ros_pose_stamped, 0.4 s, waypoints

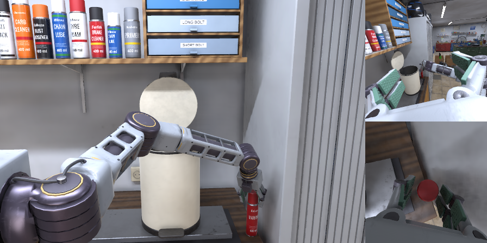R 607 -765 166, 40 -25 -88, -55 -84 -1, 62. L 330 100 731, 18 -98 -8, -95 -19 23, 112. Camera -425 -439 709, 98 -5 -22, -5 -100 -1
right_pose: {position: {x: 0.6067, y: -0.7651, z: 0.1662}, orientation: {x: 0.929, y: -0.280, z: 0.234, w: 0.064}}
right_gripper: {position: 0.0619}
left_pose: {position: {x: 0.3300, y: 0.1003, z: 0.7307}, orientation: {x: 0.616, y: -0.403, z: 0.466, w: 0.490}}
left_gripper: {position: 0.1120}

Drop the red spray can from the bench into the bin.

right_pose: {position: {x: 0.6129, y: -0.7700, z: 0.1349}, orientation: {x: 0.929, y: -0.279, z: 0.232, w: 0.064}}
right_gripper: {position: 0.0554}
left_pose: {position: {x: 0.3299, y: 0.0999, z: 0.7307}, orientation: {x: 0.615, y: -0.404, z: 0.467, w: 0.490}}
